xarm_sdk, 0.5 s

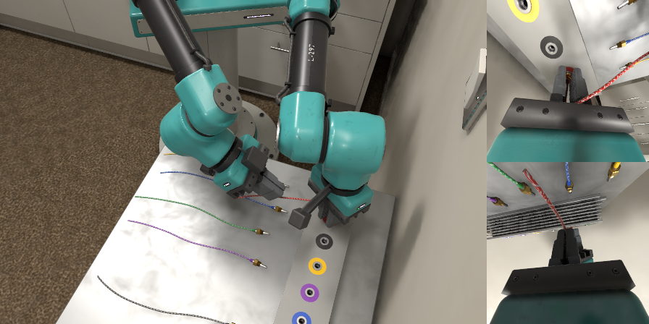R 808 25 89, 39 69 -61, -87 49 0, 1. L 866 121 78, 5 0 -100, -92 -39 -5, 11. Camera 1203 -96 739, -58 10 -81, 16 99 1
right.set_servo_cartesian([808.4, 25.3, 88.8, 179.8, 52.4, -119.4])
right.set_gripper_position(13)
left.set_servo_cartesian([865.7, 120.8, 77.8, -177.3, -1.4, -66.9])
left.set_gripper_position(97)

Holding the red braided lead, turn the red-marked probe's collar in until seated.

right.set_servo_cartesian([808.5, 25.2, 88.8, 179.8, 52.4, -119.4])
right.set_gripper_position(28)
left.set_servo_cartesian([865.7, 120.8, 76.8, -176.9, -0.5, -83.5])
left.set_gripper_position(2)
